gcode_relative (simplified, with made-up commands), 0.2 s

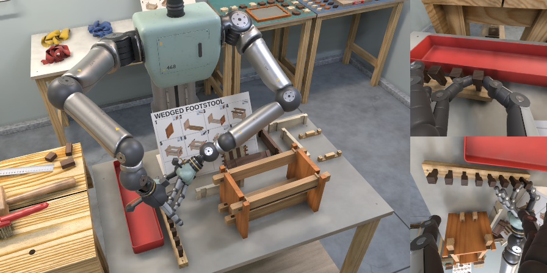R 575 -210 1035, -19 38 -90, -97 -23 10, 126, tips 0 -74 145, 23 102 129, 0 73 146, -23 102 130. L 404 -197 914, 14 -88 -46, -99 -13 -7, 10, tips 0 14 144, 23 -89 139, 0 -14 146, -23 -87 140. Base. Camera 1364 -324 1995, -72 23 -65, 33 94 -3

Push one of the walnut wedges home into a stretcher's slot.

T2 G91 G1 X0.0 Y0.0 Z0.0 A0.0 B0.0 C0.0 S0.0
T2 M100 (index) 0.0 4.8 3.2
T2 M100 (ring) 0.0 4.6 2.7
